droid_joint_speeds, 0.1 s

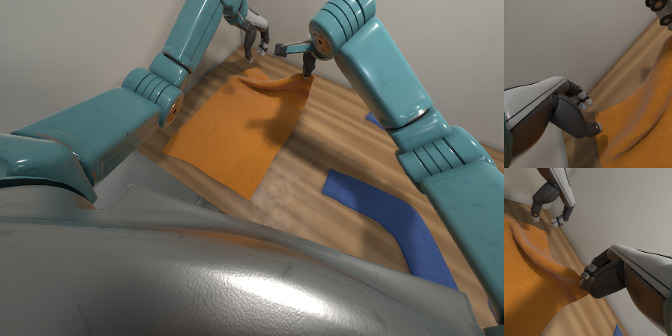R joints 73 6 -57 90 20 -94 51, 602 -2 962, 13 -4 -99, 99 10 12, 0, tips 16 43 122, 21 58 125, 4 55 124. L joints 68 13 -24 64 36 -78 -8, 693 173 925, 1 -1 -100, -90 43 -2, 40, tips 15 -20 124, 21 -75 126, 4 -74 125. Torso joints 255. Base. Camera 146 18 1285, 39 12 -91, 30 -96 0

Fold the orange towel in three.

[0.00, -0.01, 0.00, 0.00, 0.00, -0.01, 0.00, 1.00, 0.000, 0.000, 0.000, 0.000, 0.000, 0.000, 0.000, 0.000, 0.000, 0.20, -0.10, 0.01, -0.49, 0.21, 0.07, -0.43, 0.58, 0.000, 0.000, 0.000, 0.000, 0.000, 0.000, 0.000, 0.000, 0.000, 0.000, 0.000, 0.000, 0.00]
